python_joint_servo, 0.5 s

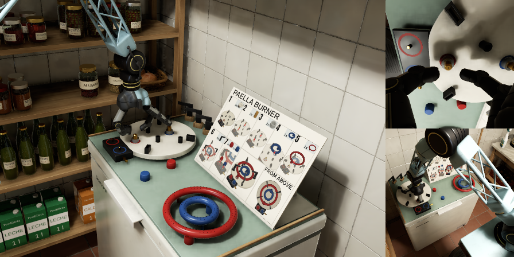R joints -32 48 -11 105 15 25 12, 675 258 935, 7 0 -100, 100 -2 7, 34, tips 0 -30 158, 30 124 157, 0 28 160, -30 125 157. Torso joints 651. Base. Camera 119 -906 1623, 51 73 -46, 83 -55 5
arm.servo_j([-0.552, 0.834, -0.188, 1.830, 0.268, 0.439, 0.211])
arm.gripper.move(0.034)
arm.move_thumb(0.000, -0.030, 0.158)
arm.move_index(0.030, 0.124, 0.157)
arm.move_middle(0.000, 0.028, 0.160)
arm.move_ring(-0.030, 0.125, 0.157)
torso.move(0.651)
base.move(0.000, 0.000, 0.000)

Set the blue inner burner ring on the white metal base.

arm.servo_j([-0.555, 0.823, -0.192, 1.832, 0.265, 0.452, 0.214])
arm.gripper.move(0.037)
arm.move_thumb(0.000, -0.032, 0.161)
arm.move_index(0.030, 0.123, 0.158)
arm.move_middle(0.000, 0.030, 0.162)
arm.move_ring(-0.030, 0.123, 0.158)
